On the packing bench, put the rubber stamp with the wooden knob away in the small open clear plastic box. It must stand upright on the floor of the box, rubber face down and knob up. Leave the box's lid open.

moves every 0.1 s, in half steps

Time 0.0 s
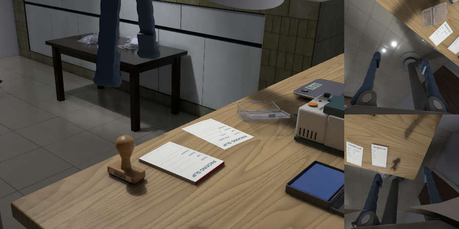C523 R485538385500600500470500405124e410488352 L520527511500600500470500405124e473480578

R500500500500500500483
R495504507500500496500
R489512517498502490465
R479524530493504480500
R474536541488506471460
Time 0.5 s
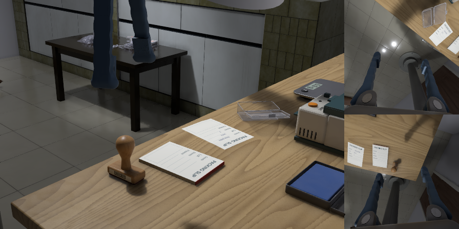C523 R483540388507600498468500405103e407490350 L520527511500600500470500405124e473480578

R472542547485506463460
R472544547485506459483
R475544544486506457500
R478546543486506457500
R481550540486508457500
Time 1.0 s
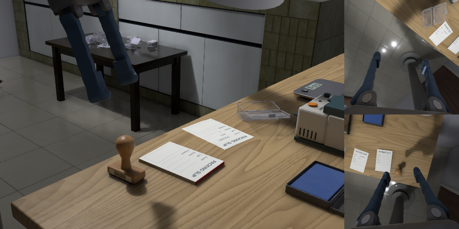C523 R478549397535593486464499407072e398500347 L520527511500600500470500405124e473480578

R483556541483508458500
R487556536486506461500
R492550529487504469500
R496538520491502479500
R497524512
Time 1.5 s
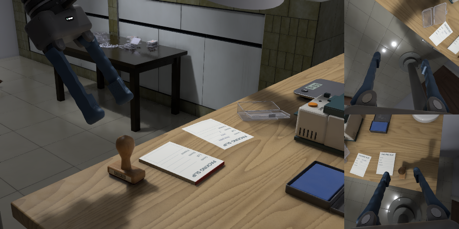C523 R475560403554581476460500408072e393512349 L520527511500600500470500405124e473480578

R498512504498500495500
hold
hold
hold
R503502499
R508514497
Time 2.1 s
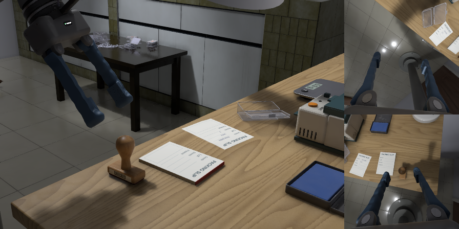C523 R475561403555580476460500408072e393513349 L520527511500600500470500405124e473480578

R513530495500502500500
R521550491
R526564489
R528564486
R524558489500500500479
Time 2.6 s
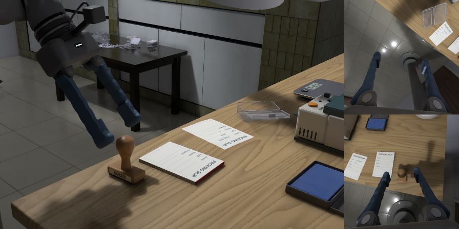C523 R480570401555580475459500409072e393517351 L520527511500600500470500405124e473480578

R518542493
R513530495
R506518496
hold
hold
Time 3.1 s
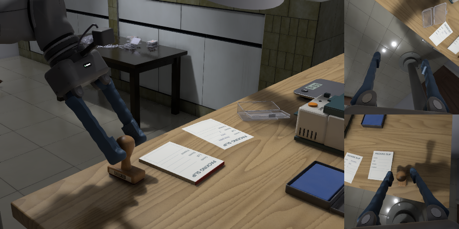C523 R482576400555580475459500409051e392519353 L520527511500600500470500405124e473480578

R500500500500500500471
hold
hold
hold
hold
R500498500500500500495
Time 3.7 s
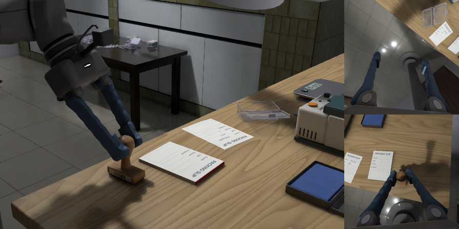C523 R482577400555580475459500409026e392519353 L520527511500600500470500405124e473480578

hold
hold
hold
R505486504
R510470508
R523444523501496498500
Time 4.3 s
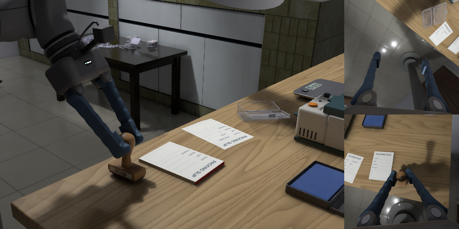C523 R483575400555580475459500409026e393519353 L520527511500600500470500405124e473480578

R536428537500490500500
R557422556500484500500
R572430572500478500500
R584448585500474500500e580480547
R592466591500470500500e579484555
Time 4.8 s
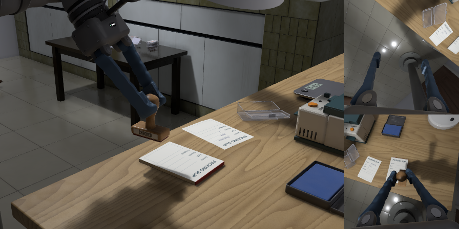C523 R494561412557580482470500405026e405515358 L520527511500600500470500405124e473480578

R595482594501468498500e575488560
R596494597501468498500
R596498597501466498500
R596500597501464498500
R596500597501464498500
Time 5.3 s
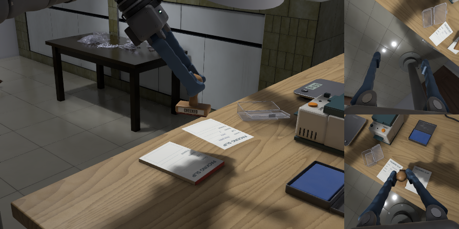C523 R513559432559580495492500400026e420513372 L520527511500600500470500405124e473480578

R594500596501464498500
R594500596501466498500
R594500596501466498500
R594502596501468498500
R596506597501468498500
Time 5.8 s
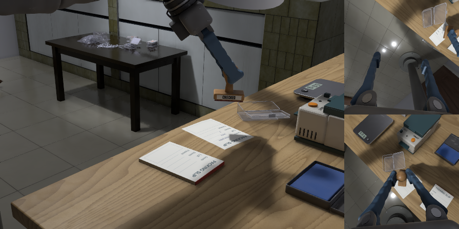C523 R533559452559580510516500401026e432510390 L520527511500600500470500405124e473480578

R595512594499472497500
R590520590499474497500
R572526572499482497500
R551528550501488498500
R530524528501494498500
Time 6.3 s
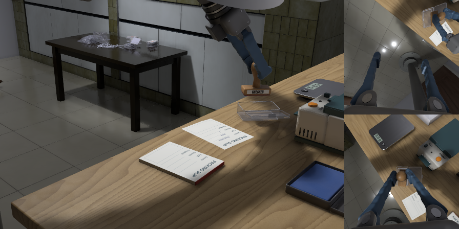C523 R549563469556580519533500405026e440506415 L520527512500600500470500405124e473480578

R514516513501496498500
hold
hold
hold
hold
R500512500
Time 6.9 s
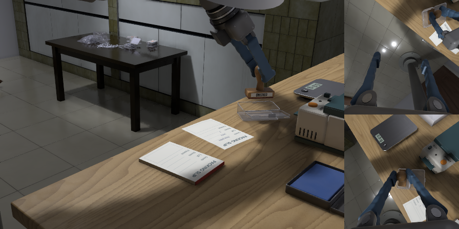C523 R551565470557580521534500406026e440506418 L520527511500600500470500405124e473480578

R498524499497498501500
R498540499
R498548499497496501500
R501546498
R501540498
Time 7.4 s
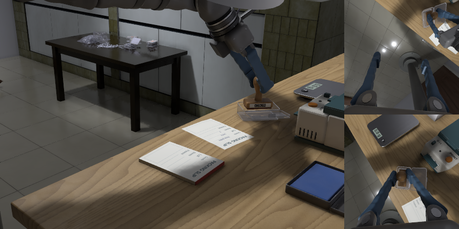C523 R551572470556580521536499407026e440508422 L520527511500600500470500405124e473480578

R500530500
R499522502
hold
hold
hold
R501500498500500500534
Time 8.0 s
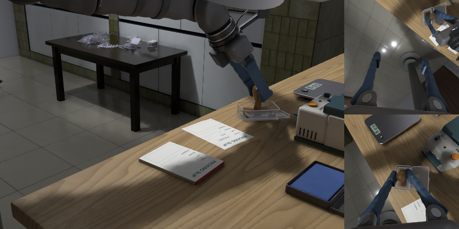C523 R551576470556580521536499407026e439509424 L520527511500600500470500405124e473480578

hold
hold
hold
R500500500
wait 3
R498498499
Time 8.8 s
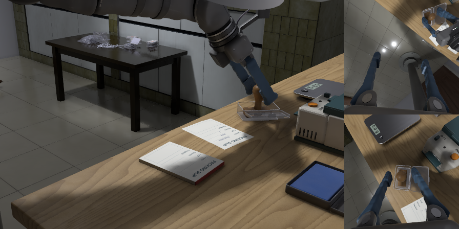C523 R551576470556580521536499407060e439509424 L520527511500600500470500405124e473480578

R493484497e502494475
R487466495
R475436492
R465414490
R460396487
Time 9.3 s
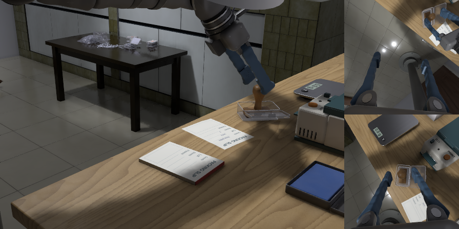C523 R548568469556580520536499407060e439508414 L520527512500600500470500405124e473480578

R459392485
R464406487
R472430490
R485458494
hold
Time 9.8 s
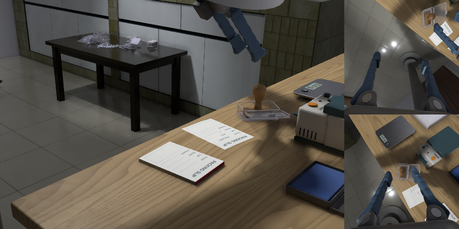C523 R541550467556580521536499407060e438503402 L520527511500600500470500405124e473480578

R498494499
hold
hold
hold
hold
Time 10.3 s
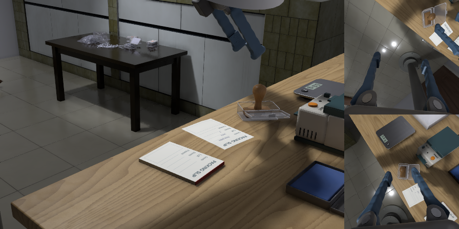C523 R541550466556580521536499407060e439503402 L520527511500600500470500405124e473480578

hold
hold
hold
hold
hold
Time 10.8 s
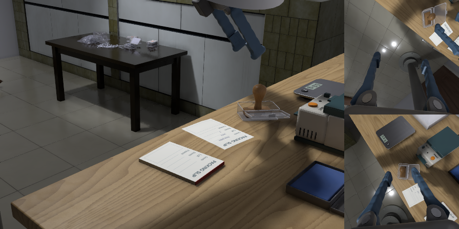C523 R541550466556580521536499407060e439503402 L520527511500600500470500405124e473480578

done
